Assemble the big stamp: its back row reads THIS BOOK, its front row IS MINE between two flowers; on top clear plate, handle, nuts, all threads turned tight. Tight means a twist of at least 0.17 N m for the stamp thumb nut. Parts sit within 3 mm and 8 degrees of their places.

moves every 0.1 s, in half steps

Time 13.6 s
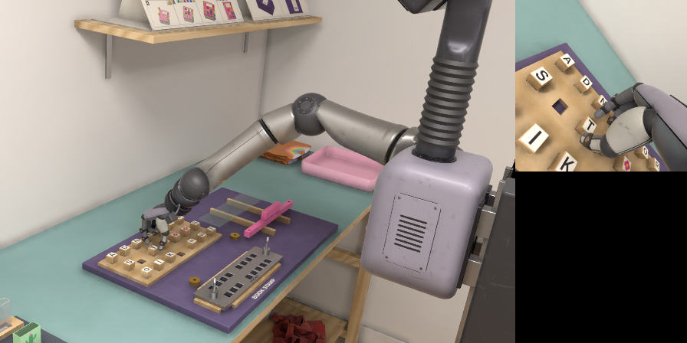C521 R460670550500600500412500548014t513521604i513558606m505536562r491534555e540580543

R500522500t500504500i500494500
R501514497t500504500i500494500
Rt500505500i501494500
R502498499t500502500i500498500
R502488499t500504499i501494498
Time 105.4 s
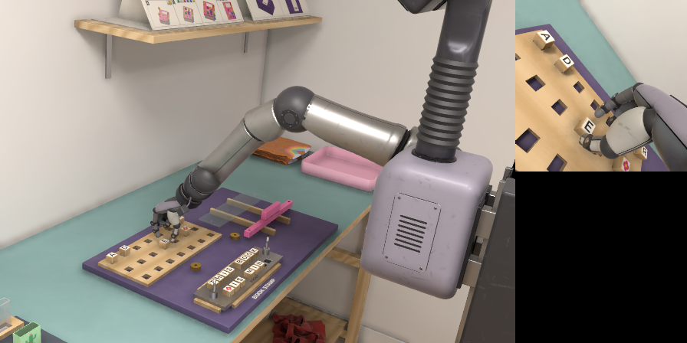C521 R465669559500600500412500548016t512519604i513560605m505536562r492534555e530573521

hold
hold
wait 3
R504496498
hold
hold
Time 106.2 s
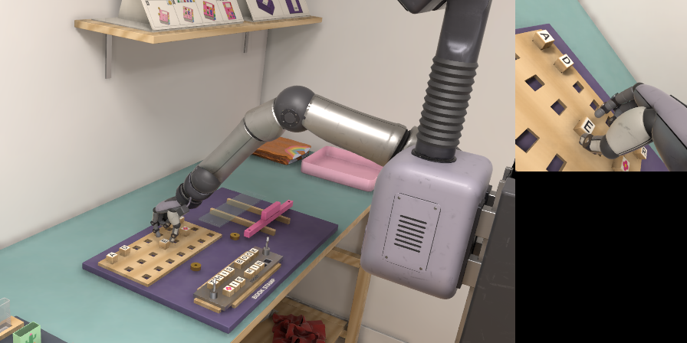C521 R465669559500600500412500548016t512519604i513560605m505536562r492534555e531573522

hold
hold
R501512497t500501500i500498500
R499524498t501506499i501494499m500500499r500500499
R499526498t500504500i500495500m500500501r500501500
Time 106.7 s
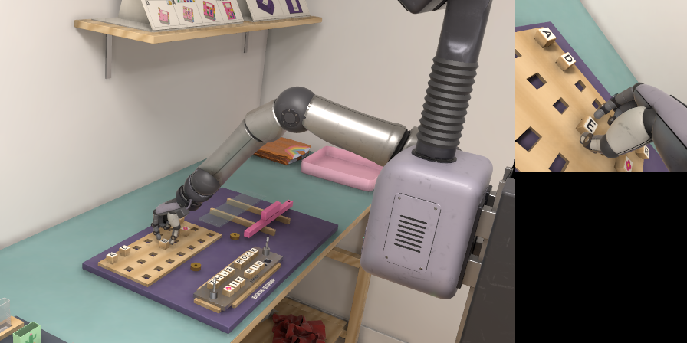C521 R465671559500600500412500548012t513522604i513557605m505536561r492534555e531573523

R500518500i500496500r500500501
Rt500502501i500497501r500500501
R501498497t500503500i500496500
R501486497t500503500i500495500
R504472498500502500500t500501500i500497499
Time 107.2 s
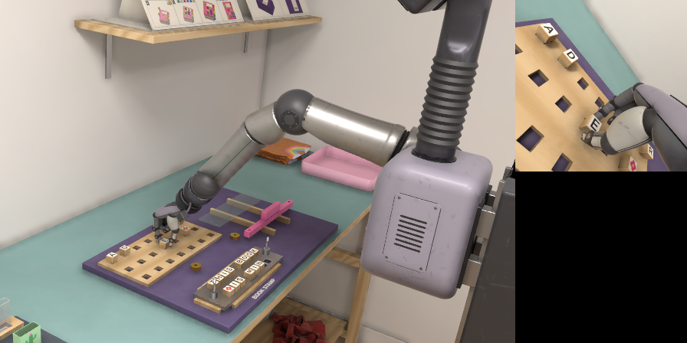C521 R465673560500600500412500548008t513524604i513553606m506536563r492534556e531575524

R513450495t501505499i501494498m500500499r500500499
R530438493t501511497i502489496m500500497r500500497
R553444488t501514496i502487496
R569458484i502488496m500500497
R576470480m500500497r500500498
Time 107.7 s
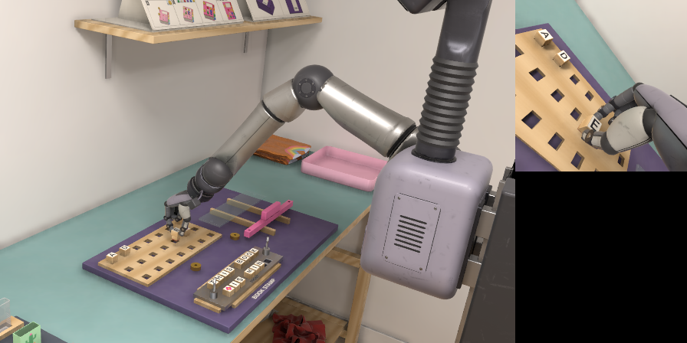C521 R473664559501600500413501549006t513525604i514551605m506537559r492534553e539564534

R587478477r500500498
R607488471m500500497r500500498
R624492466e610484589
R636496467m500500497r500500498e614490582
R639496467
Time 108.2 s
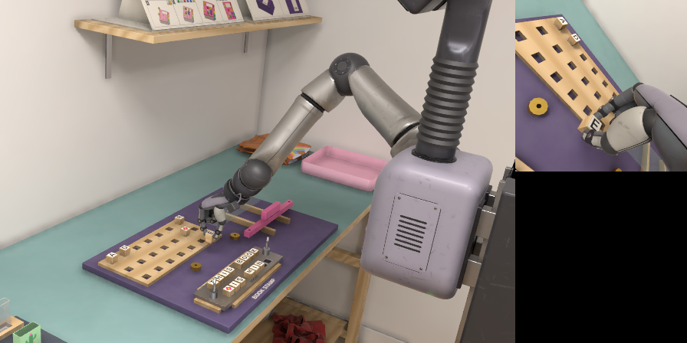C521 R495662554500600500413500549006t512525604i514551605m506537555r492534550e559559552

R641498466
R635500465t502513496m500501498r500501498
R629504466
R611512471
R585520478e568528530
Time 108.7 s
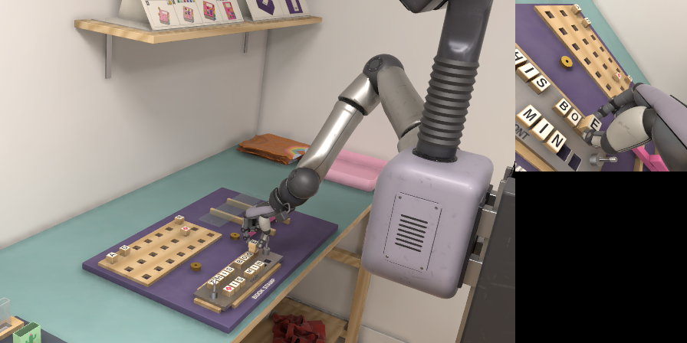C521 R520662548500600500413500549007t513525604i514552605m506538553r492535548e578559561

R555520484i501488496r500501499e545528521
R529514491e525520514
Re509508504
hold
hold
R499500498
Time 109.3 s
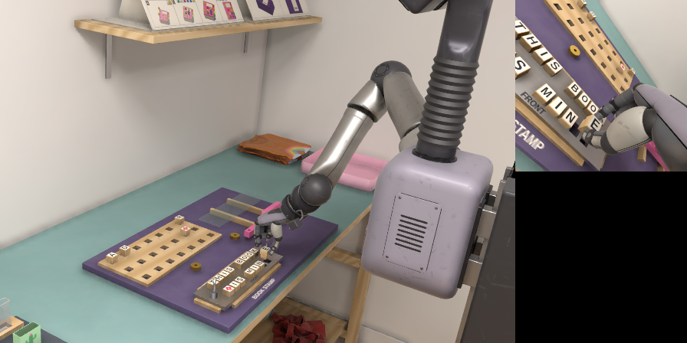C521 R525665547500600500413500549007t513525604i513552605m506538553r492536547e584562564

hold
R499510498500498500500
R497524499500494500500
R497536499
R499540498t501512496i502489496
R499534498t501506499i501494499
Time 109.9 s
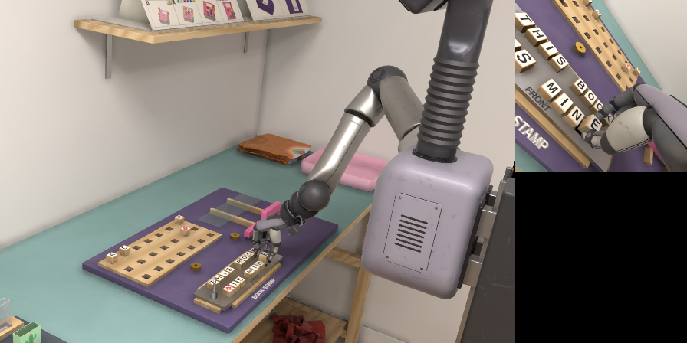C521 R525669547501600500412500547007t513525604i513552605m506538553r492536547e582566565

R501522497t500499500i500501500
R501512497t500498500i500501500
Rt500497500i500502500
Rt500497500i500503500
hold
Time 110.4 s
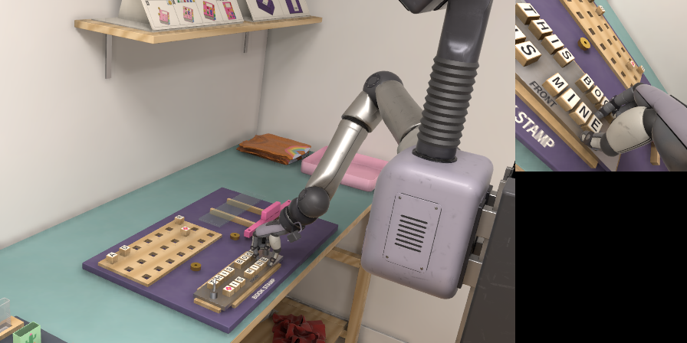C521 R525672547500600500411500547011t513523604i513554606m506538553r492536547e581569566

Rt500499500i500503500m500500502r500499502
Rm500499504r500499504
Rm500499505r500499504
Rr500499503
hold
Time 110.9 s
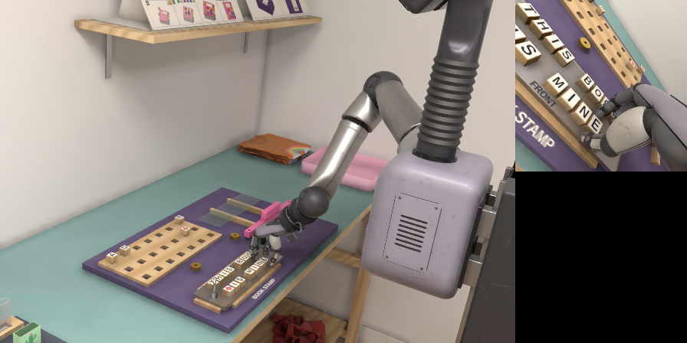C521 R525672547500600500411500547013t513521604i513558606m506536558r492534552e581569566

R498500496
hold
hold
hold
R499484498
R496470500t500498500i499502499m500500501r500500501
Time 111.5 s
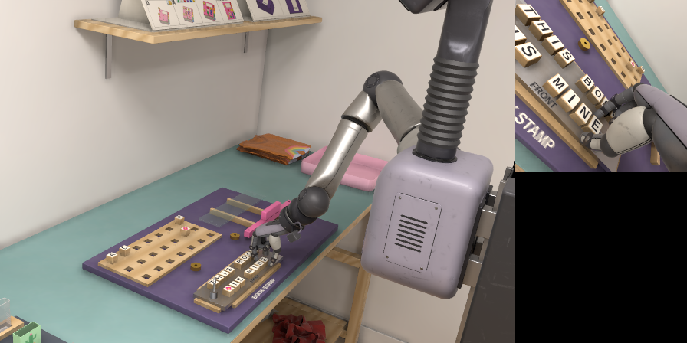C521 R525672547500600500412500547013t513521604i513558606m506537558r492534552e581569566

R475456513504500498500m500500502r500500502
R451454528509500495500i500502500r500500503
R418464550512500493500m500500502e436454464
R393476563514502493500r500500502e413468455
R375488573514502493500m500500502
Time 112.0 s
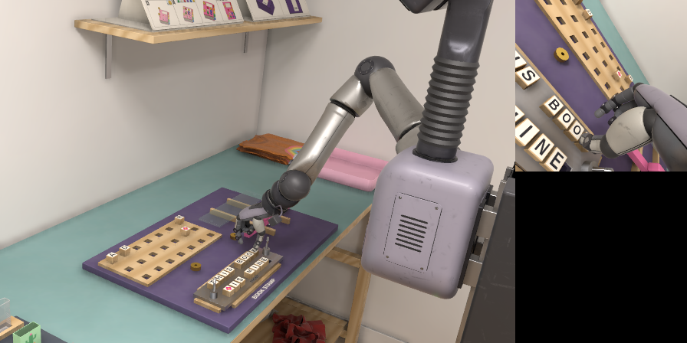C521 R513665555504600506412501547016t513519604i513560605m506536561r492534555e574560561

R370494575514502493500
R367496577515502494500
R368496576515502494500
R372500574515502494500e380532414
R378506569514500493500e381548402
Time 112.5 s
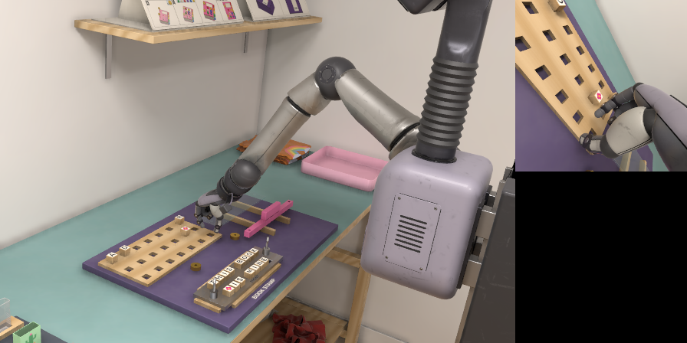C521 R488665571510598515413501549016t513519604i513560605m506536562r492534555e551561547

R396516555515500494500e395564408
R417524539516498496500
R446522522
R472514510e476538481
Re490516489
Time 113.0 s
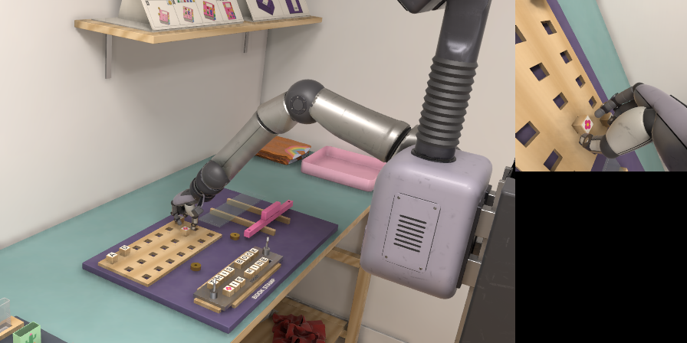C521 R476669578512597522412500548016t513519604i513560605m506536562r492534555e537572534

hold
hold
hold
R502510499t500502500i500498500
R503522501500502500500t500504499i500495499
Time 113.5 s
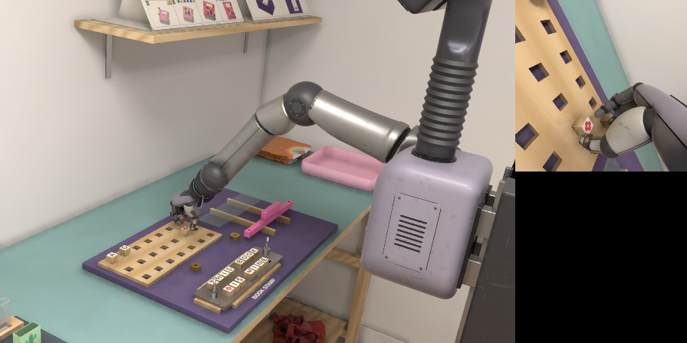C521 R475670578512597522412500548015t513520604i513559605m506536562r492534555e536573533

R503522501t500503500i500497500
R502516499t500504500i500495500
hold
R502498499t500503500i500495500
R501486497t500503500i500495500
